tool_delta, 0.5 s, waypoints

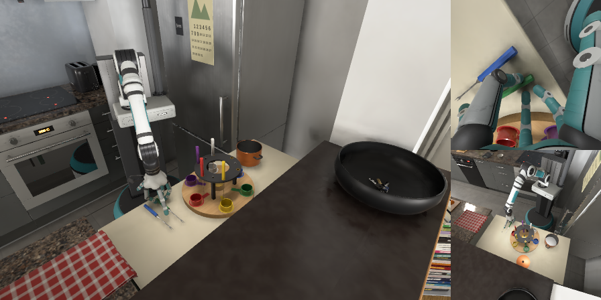R -294 787 796, 4 100 -3, 69 0 72, 27, tips 0 -21 147, 112 -36 130, 13 18 146, -12 17 147, -113 -37 129. Base. Camera 809, 0 55 83, 100 0 0

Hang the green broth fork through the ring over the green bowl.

R500500509500500500473t500510500i500500500m494492500r505492500l500500500 B500500500
